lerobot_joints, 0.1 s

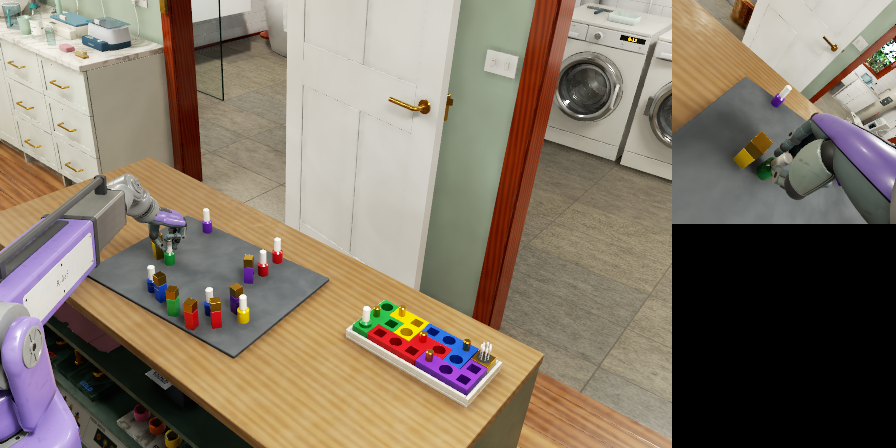R joints -50 80 162 -29 -53 52, 564 520 66, 0 0 -100, 98 18 0, 9, tips 16 36 121, 23 61 122, 7 60 122, -8 31 76, -18 31 67. Torso joints 702. Base. Camera 9 -794 982, 55 66 -52, 78 -62 5
{"j1.pos": -50.0, "j2.pos": 79.7, "j3.pos": 162.3, "j4.pos": -28.7, "j5.pos": -53.2, "j6.pos": 51.9, "grip.pos": 10, "thumb_x.pos": 15.7, "thumb_y.pos": 36.2, "thumb_z.pos": 120.8, "index_x.pos": 23.3, "index_y.pos": 61.0, "index_z.pos": 122.3, "middle_x.pos": 6.5, "middle_y.pos": 59.8, "middle_z.pos": 122.4, "ring_x.pos": -8.4, "ring_y.pos": 30.8, "ring_z.pos": 75.5, "little_x.pos": -17.6, "little_y.pos": 31.3, "little_z.pos": 67.3, "t1.pos": 702.1, "forward.pos": 0.0, "left.pos": 0.0, "turn_left.pos": 0.0}

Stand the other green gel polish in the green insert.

{"j1.pos": -49.9, "j2.pos": 80.7, "j3.pos": 160.8, "j4.pos": -28.3, "j5.pos": -54.0, "j6.pos": 51.3, "grip.pos": 0, "thumb_x.pos": 15.6, "thumb_y.pos": 43.0, "thumb_z.pos": 118.9, "index_x.pos": 23.3, "index_y.pos": 58.0, "index_z.pos": 121.4, "middle_x.pos": 5.5, "middle_y.pos": 53.8, "middle_z.pos": 120.4, "ring_x.pos": -8.4, "ring_y.pos": 29.8, "ring_z.pos": 71.5, "little_x.pos": -15.5, "little_y.pos": 31.3, "little_z.pos": 63.3, "t1.pos": 702.2, "forward.pos": 0.0, "left.pos": -0.1, "turn_left.pos": 0.0}
